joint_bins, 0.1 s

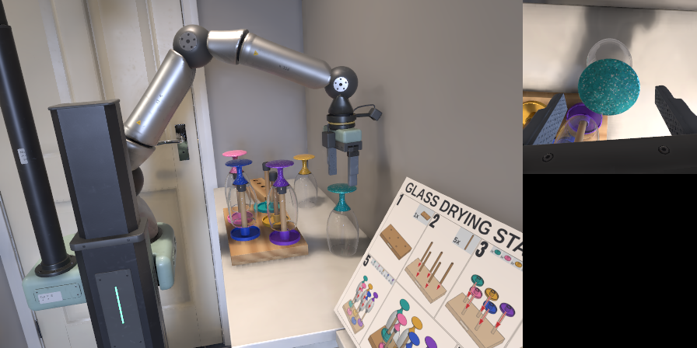R joints 84 31 -26 85 14 67 -29, -76 -548 207, 0 0 -100, -99 -11 0, 92. Torso joints 481. Base. Camera -923 -211 489, 95 -15 -28, -18 -98 -8

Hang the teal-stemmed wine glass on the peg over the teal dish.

128 129 128 129 129 126 128 213 128 128 128 128
